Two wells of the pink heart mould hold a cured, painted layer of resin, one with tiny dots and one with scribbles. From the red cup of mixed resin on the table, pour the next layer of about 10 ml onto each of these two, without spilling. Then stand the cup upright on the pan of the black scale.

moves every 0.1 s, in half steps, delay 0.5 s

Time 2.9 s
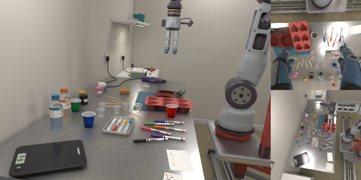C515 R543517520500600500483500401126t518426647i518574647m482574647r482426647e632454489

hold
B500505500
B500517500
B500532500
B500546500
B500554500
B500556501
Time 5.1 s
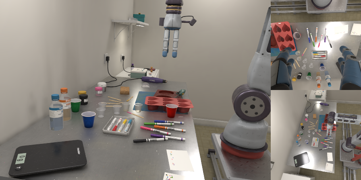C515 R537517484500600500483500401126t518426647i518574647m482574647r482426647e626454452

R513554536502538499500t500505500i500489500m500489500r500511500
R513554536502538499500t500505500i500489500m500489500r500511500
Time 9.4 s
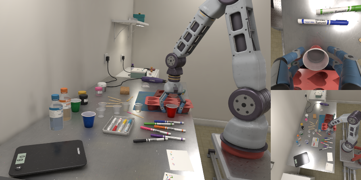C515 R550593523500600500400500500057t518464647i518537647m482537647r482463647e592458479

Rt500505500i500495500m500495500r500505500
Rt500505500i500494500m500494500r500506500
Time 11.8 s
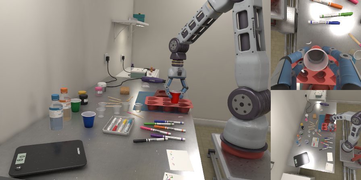C515 R556576530500599486400500500033t519476647i518525647m482525646r482476646e599456478

R527508535481500500500t500505498i500492498m500492498r500507498
R522506528485500498500
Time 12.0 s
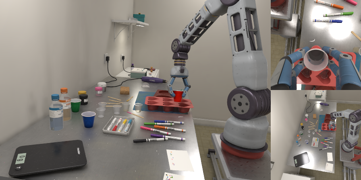C515 R561576538500596471400500500033t519476647i518525647m482525647r482476647e596461492

R518504524487500499500i500493499m500494499r500506499
R511502517491500501500t500504499i500494499r500505499
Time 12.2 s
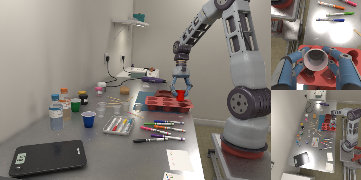C515 R566577543499592461400499500033t519476647i518525647m482525647r482476647e596464500

R507502507496500500500
hold
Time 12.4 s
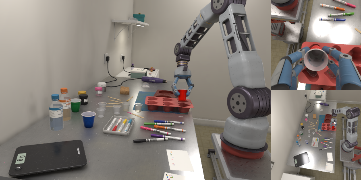C515 R568578546499589455400499500033t519476647i518525647m482525647r482476647e595466504

R500500500r500506498
Rt500505499i500493498m500493498r500507498
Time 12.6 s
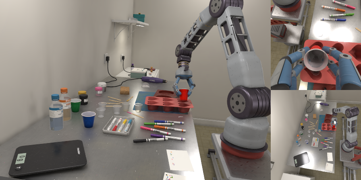C515 R570578549500586450400500500032t519476646i518525646m482524647r482476646e596469509

R498500501494500499500i500492498
R500502504483500499500
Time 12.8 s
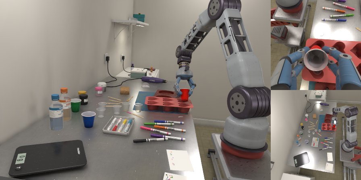C515 R572579551499584446400499500033t519476646i518525647m482525647r482476647e596471513

R500504507476498499500
R500504504474498500500
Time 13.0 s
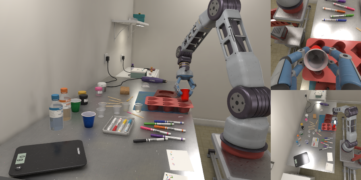C515 R572579551499584446400499500033t519476646i518525647m482524647r482476647e596471513

R499504503477500500500
R499504503481502500500
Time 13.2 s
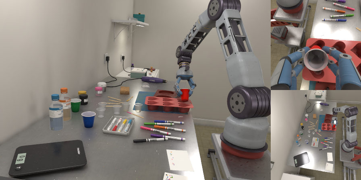C515 R572579551500584446400500500032t519476646i518525647m482524647r482476646e595471513

R499504503486500500500
R501504502487500499500
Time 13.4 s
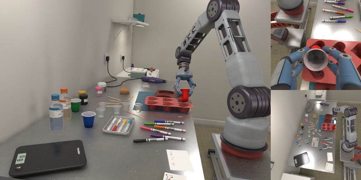C515 R572579552500580440400500500032t519476647i518525647m482524647r482476646e595475518

R501502502488500500500
R500502500491500501500
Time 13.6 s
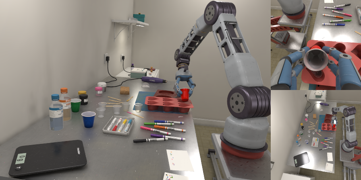C515 R572579552501575434400500499032t519476647i518525647m482524647r482476646e594477520

R500500500496500500500
hold
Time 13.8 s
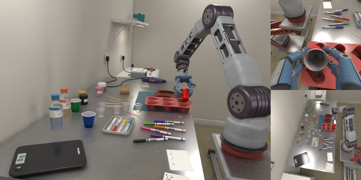C515 R572579552500570429400500500032t519476647i518525647m482524647r482476646e594480524

hold
hold
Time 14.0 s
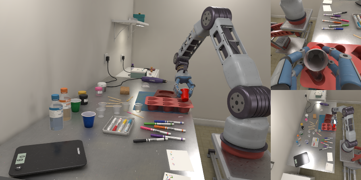C515 R572580552501566425400501500032t519476647i518525647m482524647r482476646e593483527

hold
hold
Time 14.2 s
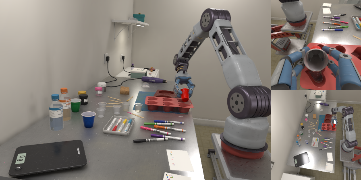C515 R572580552500564423400500499032t519476647i518525647m482524647r482476646e593483528

hold
hold
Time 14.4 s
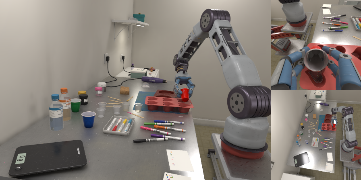C515 R572580552500564423400500500032t519476647i518525647m482524647r482476646e593483528

hold
hold
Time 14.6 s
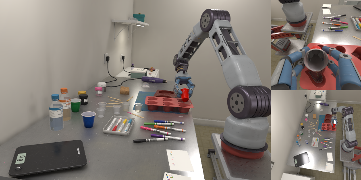C515 R572580552500564423400500500032t519476647i518525647m482524647r482476646e593483528

hold
hold
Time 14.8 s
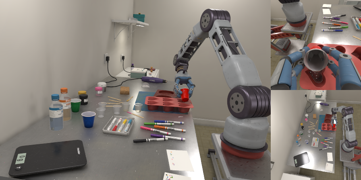C515 R572580552500564423400500500032t519476647i518525647m482524647r482476646e593483528

hold
hold
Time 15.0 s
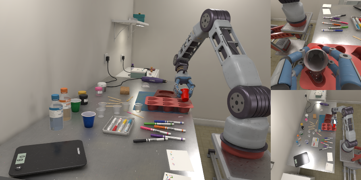C515 R572580552500564423400500500032t519476647i518525647m482524647r482476646e593483528

hold
hold
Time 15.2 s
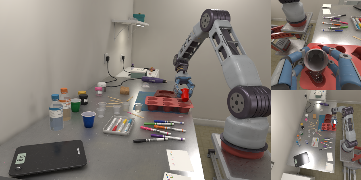C515 R572580552500564423400500500032t519476647i518525647m482524647r482476646e593483528

hold
hold
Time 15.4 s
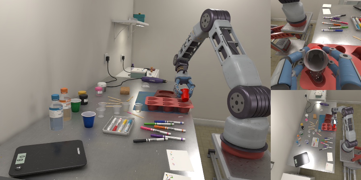C515 R572580552500564423400500500032t519476647i518525647m482524647r482476646e593483528

R500500500509500499500
R502498499519500500500
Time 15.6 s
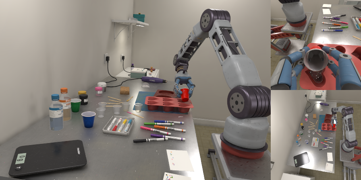C515 R572580552500564423400500500032t519476647i518525647m482524647r482476646e593483528

R502492496529500501500
R501492494533500500500
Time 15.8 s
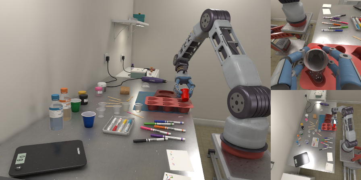C515 R572580552500564423400500500032t519476647i518525647m482524647r482476646e593483528

R500494496533500500500
R496496498529500501500
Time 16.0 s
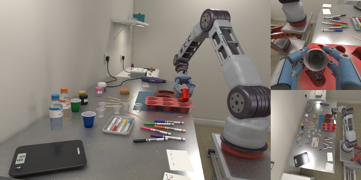C515 R572580552500564423400500500032t519476647i518525647m482524647r482476646e593483527

R484498501
R466500502500500500500
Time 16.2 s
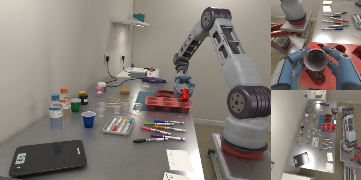C515 R572580552500570429400500500032t519476647i518525647m482524647r482476646e594478523

R448502507490500499500
R438500506486500500500
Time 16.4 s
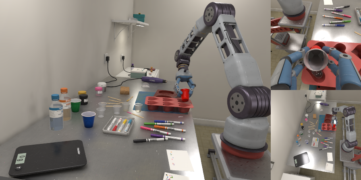C515 R572579552500579438400500500032t519476647i518525647m482524647r482476646e595473516

R436502507486500500500
R443502507488500500500t500504499i500494499m500495499r500505499
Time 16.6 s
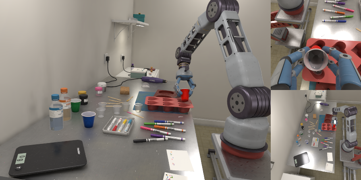C515 R572579552500584446400500500032t519476647i518525647m482524647r482476646e595471513

R454502505491502501500
R464502503493502500500
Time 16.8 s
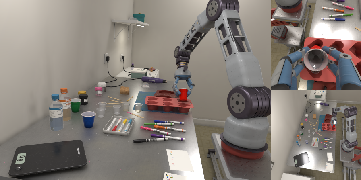C515 R567579552500583445400500500032t519476647i518525647m482524647r482476646e592473515

R480502503496500500500
R494500501
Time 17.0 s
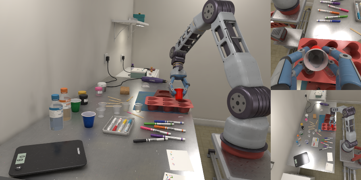C515 R561579553501580440400500500032t519476647i518525647m482524647r482476646e588477519

hold
hold
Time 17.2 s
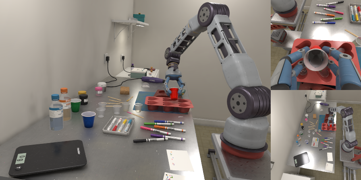C515 R555579553501578437400500499032t519476647i518525647m482524647r482476646e585480521

hold
hold
